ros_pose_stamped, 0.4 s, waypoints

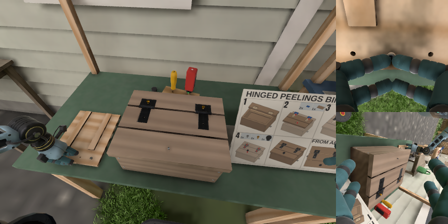R 273 -289 320, -8 82 -57, -20 54 82, 99, tips 19 -58 131, 19 58 131, -19 58 131, -19 -58 131. L 315 454 -1, 0 0 -100, 0 -100 0, 1, tips 19 8 109, 19 -9 109, -19 -6 108, -19 7 108. Base. Head 8 49. Camera 128 11 582, 65 9 -76, 14 -99 0
right_pose: {position: {x: 0.2728, y: -0.2895, z: 0.3201}, orientation: {x: -0.107, y: 0.878, z: 0.466, w: 0.009}}
right_gripper: {position: 0.0991}
right_thumb: {thumb_x: 0.0189, thumb_y: -0.0577, thumb_z: 0.1307}
right_index: {index_x: 0.0186, index_y: 0.0576, index_z: 0.1311}
right_middle: {middle_x: -0.0186, middle_y: 0.0577, middle_z: 0.1313}
right_ring: {ring_x: -0.0186, ring_y: -0.0580, ring_z: 0.1311}
left_pose: {position: {x: 0.3149, y: 0.4536, z: -0.0009}, orientation: {x: -1.000, y: 0.001, z: 0.001, w: 0.000}}
left_gripper: {position: 0.0007}
left_thumb: {thumb_x: 0.0186, thumb_y: 0.0076, thumb_z: 0.1088}
left_index: {index_x: 0.0186, index_y: -0.0093, index_z: 0.1092}
left_middle: {middle_x: -0.0186, middle_y: -0.0064, middle_z: 0.1081}
left_ring: {ring_x: -0.0186, ring_y: 0.0073, ring_z: 0.1080}
base: {forward: 0.0000, left: 0.0000, turn_left: 0.000}
head: {pan: 0.138, tilt: 0.856}

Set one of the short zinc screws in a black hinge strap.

right_pose: {position: {x: 0.2729, y: -0.2892, z: 0.3202}, orientation: {x: -0.107, y: 0.878, z: 0.466, w: 0.009}}
right_gripper: {position: 0.0998}
right_thumb: {thumb_x: 0.0189, thumb_y: -0.0578, thumb_z: 0.1306}
right_index: {index_x: 0.0186, index_y: 0.0570, index_z: 0.1313}
right_middle: {middle_x: -0.0186, middle_y: 0.0574, middle_z: 0.1311}
right_ring: {ring_x: -0.0186, ring_y: -0.0590, ring_z: 0.1310}
left_pose: {position: {x: 0.3516, y: 0.3794, z: 0.1166}, orientation: {x: -1.000, y: 0.001, z: 0.001, w: 0.000}}
left_gripper: {position: 0.0000}
left_thumb: {thumb_x: 0.0185, thumb_y: 0.0055, thumb_z: 0.1088}
left_index: {index_x: 0.0186, index_y: -0.0062, index_z: 0.1076}
left_middle: {middle_x: -0.0186, middle_y: -0.0074, middle_z: 0.1081}
left_ring: {ring_x: -0.0186, ring_y: 0.0073, ring_z: 0.1090}
base: {forward: 0.0001, left: 0.0001, turn_left: 0.000}
